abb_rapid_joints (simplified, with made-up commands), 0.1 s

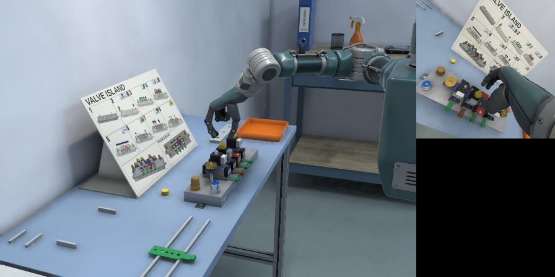R joints 84 65 -82 116 61 -67 50, 544 -208 144, 1 1 -100, 100 9 1, 31, tips 14 24 124, 24 70 125, 7 69 125, -10 40 66, -22 39 59. Torso joints 633. Base. Camera 51 859 556, 42 -84 -34, -89 -45 -1
MoveAbsJ [84.4,65.1,-82.3,116.0,61.1,-67.4,50.4], v10, fine, tool0;
g_MoveTo 30.6;
Set_thumb [14.4,24.0,123.9];
Set_index [24.0,69.7,124.8];
Set_middle [6.6,69.5,125.2];
Set_ring [-9.8,40.2,65.8];
Set_little [-21.6,38.9,59.3];
Set_torso [633.0];
Set_base [0.0,0.0,0.0];

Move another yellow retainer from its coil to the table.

MoveAbsJ [82.7,65.0,-84.3,115.8,58.3,-64.9,51.8], v200, fine, tool0;
g_MoveTo 22.9;
Set_thumb [15.4,27.4,123.9];
Set_index [24.0,67.2,124.8];
Set_middle [6.6,65.0,125.2];
Set_ring [-9.8,40.4,65.7];
Set_little [-21.4,38.8,59.1];
Set_base [0.0,-0.1,0.0];
